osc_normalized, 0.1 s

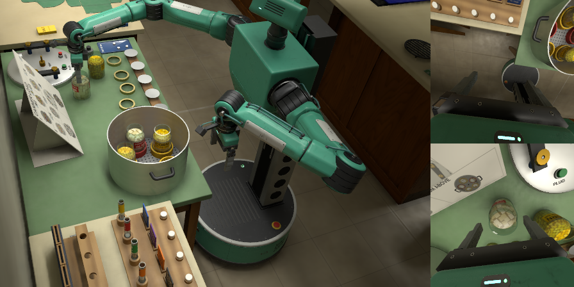R 720 -447 131, 0 0 -100, -18 -98 0, 94. L 402 349 346, 0 0 -100, -1 -100 0, 110. Base. Camera 906 1202 1392, -34 -61 -71, -92 38 12

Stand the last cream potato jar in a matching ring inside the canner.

[0.000, -0.001, -0.026, 0.000, 0.000, 0.000, -0.70, 0.000, 0.000, 0.000, 0.000, 0.000, 0.000, -1.00, 0.000, 0.000, 0.000]
